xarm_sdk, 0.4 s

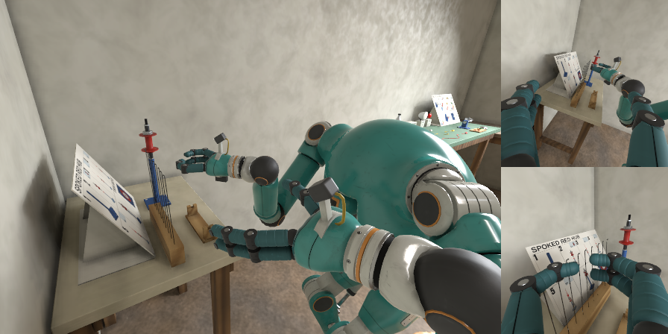R 580 -111 289, 86 -50 -1, -50 -86 0, 13, tips 0 -16 130, 12 14 130, -12 15 130. L 450 239 329, 51 -85 -11, -82 -52 21, 126, tips 0 75 145, 12 -74 147, -12 -74 147. Base. Camera 534 548 525, -20 -91 -37, -98 21 2
right.set_servo_cartesian([580.0, -111.5, 288.6, 173.3, -89.3, -23.6])
right.set_gripper_position(88)
right.move_thumb(0.0, -15.6, 129.9)
right.move_index(11.5, 14.4, 130.3)
right.move_middle(-11.5, 14.7, 130.5)
left.set_servo_cartesian([450.2, 238.7, 328.6, 117.1, -76.1, 4.7])
left.set_gripper_position(850)
left.move_thumb(0.0, 75.1, 145.4)
left.move_index(11.5, -74.1, 146.5)
left.move_middle(-11.5, -74.1, 146.5)
base.move(0.0, 0.0, 0.0)

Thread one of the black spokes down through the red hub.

right.set_servo_cartesian([596.1, -47.6, 252.8, 168.6, -88.9, -18.9])
right.set_gripper_position(89)
right.move_thumb(0.0, -15.8, 129.4)
right.move_index(11.5, 15.2, 130.1)
right.move_middle(-11.5, 14.3, 130.2)
left.set_servo_cartesian([450.1, 238.8, 328.9, 117.0, -76.1, 4.7])
base.move(-0.1, 0.1, 0.0)
